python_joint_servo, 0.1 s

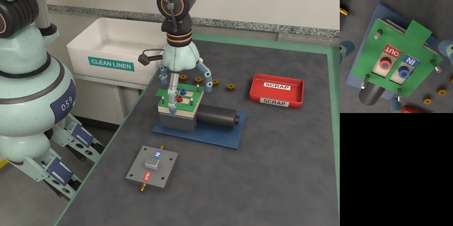R joints 5 23 108 1 40 -89, 450 -40 111, 1 0 -100, 10 99 0, 129, tips 0 -72 147, 63 36 147, -63 36 147. Torso joints 258. Base. Camera 595 -674 603, -21 73 -66, 97 23 -6
arm.servo_j([0.084, 0.397, 1.889, 0.014, 0.698, -1.559])
arm.gripper.move(0.129)
arm.move_thumb(0.000, -0.072, 0.147)
arm.move_index(0.063, 0.036, 0.147)
arm.move_middle(-0.063, 0.036, 0.147)
torso.move(0.258)
base.move(0.000, 0.000, 0.000)

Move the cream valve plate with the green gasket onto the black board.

arm.servo_j([0.084, 0.423, 1.903, 0.015, 0.655, -1.560])
arm.gripper.move(0.125)
arm.move_thumb(0.000, -0.070, 0.147)
arm.move_index(0.061, 0.035, 0.147)
arm.move_middle(-0.061, 0.035, 0.147)
